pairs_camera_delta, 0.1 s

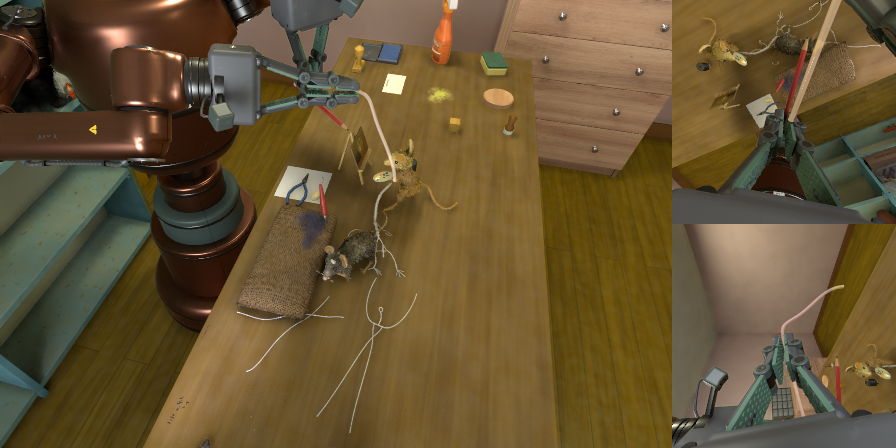R 12 -188 622, 98 -1 19, -9 86 50, 4. L -42 -226 746, -1 65 76, -82 43 -38, 5. Camera 764, 1 -66 -75

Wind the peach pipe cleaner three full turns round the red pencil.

R: position x=-6 y=-8 z=+4 grip=-4 | L: position x=+0 y=+0 z=+0 grip=-4
